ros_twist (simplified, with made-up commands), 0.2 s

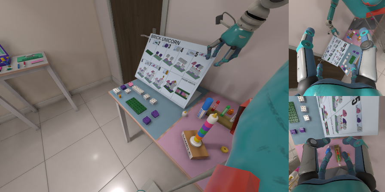R 251 -558 283, 32 -12 -94, -78 -59 -19, 45, tips 0 -31 123, 28 0 123, 0 28 123, -28 0 123. L 402 46 558, -41 -87 -28, -88 46 -12, 126, tips 0 73 123, 73 0 123, 0 -73 123, -73 0 123. Base. Head -42 42. Camera 138 -56 454, 55 -50 -67, -67 -74 0

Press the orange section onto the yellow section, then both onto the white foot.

right_twist: {linear: {x: -0.178, y: -0.094, z: -0.118}, angular: {x: 0.12, y: 0.52, z: 0.12}}
right_gripper: {position: 0.040}
right_thumb: {thumb_x: 0.000, thumb_y: -0.013, thumb_z: 0.000}
right_index: {index_x: 0.002, index_y: 0.000, index_z: 0.000}
right_middle: {middle_x: 0.000, middle_y: 0.002, middle_z: 0.000}
right_ring: {ring_x: -0.002, ring_y: 0.000, ring_z: 0.000}
left_twist: {linear: {x: 0.000, y: 0.000, z: 0.000}, angular: {x: 0.00, y: 0.00, z: 0.00}}
left_gripper: {position: 0.126}
left_thumb: {thumb_x: 0.000, thumb_y: 0.000, thumb_z: 0.000}
left_index: {index_x: 0.000, index_y: 0.000, index_z: 0.000}
left_middle: {middle_x: 0.000, middle_y: 0.000, middle_z: 0.000}
left_ring: {ring_x: 0.000, ring_y: 0.000, ring_z: 0.000}
cmd_vel: {linear: {x: 0.000, y: 0.000}, angular: {z: 0.00}}
head: {pan: 0.00, tilt: 0.00}
